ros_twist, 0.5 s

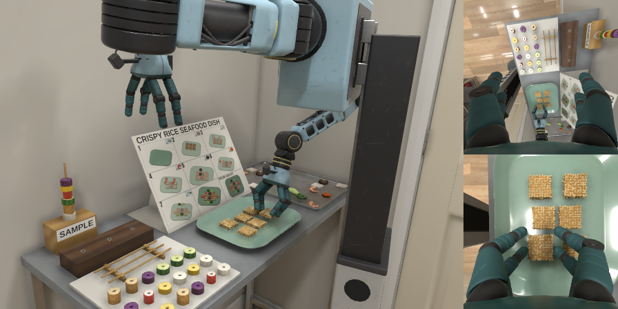R 190 -136 47, 10 41 -91, 97 -24 0, 39, tips 19 -28 131, 19 28 131, -19 29 131, -19 -29 131. L 341 240 390, 0 0 -100, 93 -36 0, 112, tips 19 66 131, 19 -66 131, -19 -66 131, -19 66 131. Base. Camera -134 899 560, 38 -87 -30, -91 -41 4

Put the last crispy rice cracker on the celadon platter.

right_twist: {linear: {x: -0.002, y: -0.006, z: -0.031}, angular: {x: 0.00, y: 0.00, z: 0.00}}
right_gripper: {position: 0.049}
right_thumb: {thumb_x: 0.000, thumb_y: -0.010, thumb_z: 0.000}
right_index: {index_x: 0.000, index_y: 0.008, index_z: 0.000}
right_middle: {middle_x: 0.000, middle_y: 0.010, middle_z: 0.002}
right_ring: {ring_x: 0.000, ring_y: -0.010, ring_z: 0.002}
left_twist: {linear: {x: 0.000, y: 0.000, z: 0.000}, angular: {x: 0.00, y: 0.00, z: 0.00}}
left_gripper: {position: 0.112}
left_thumb: {thumb_x: 0.000, thumb_y: 0.000, thumb_z: 0.000}
left_index: {index_x: 0.000, index_y: 0.000, index_z: 0.000}
left_middle: {middle_x: 0.000, middle_y: 0.000, middle_z: 0.000}
left_ring: {ring_x: 0.000, ring_y: 0.000, ring_z: 0.000}
cmd_vel: {linear: {x: 0.000, y: 0.000}, angular: {z: 0.000}}
